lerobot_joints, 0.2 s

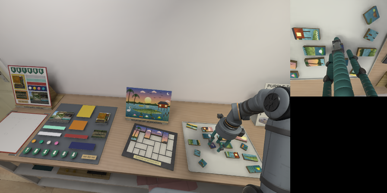R joints 72 -64 35 116 -8 35 115, 442 -193 47, -1 1 -100, -75 67 1, 49. Torso joints 776. Base. Camera 23 177 777, 73 8 -67, 11 -99 0
{"j1.pos": 71.7, "j2.pos": -64.0, "j3.pos": 35.0, "j4.pos": 115.7, "j5.pos": -8.3, "j6.pos": 34.5, "j7.pos": 114.7, "grip.pos": 39, "t1.pos": 776.5, "forward.pos": 0.0, "left.pos": 0.0, "turn_left.pos": 0.0}

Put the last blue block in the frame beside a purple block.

{"j1.pos": 71.7, "j2.pos": -64.3, "j3.pos": 36.1, "j4.pos": 116.0, "j5.pos": -8.7, "j6.pos": 32.8, "j7.pos": 117.0, "grip.pos": 39, "t1.pos": 776.5, "forward.pos": 0.0, "left.pos": 0.0, "turn_left.pos": 0.0}
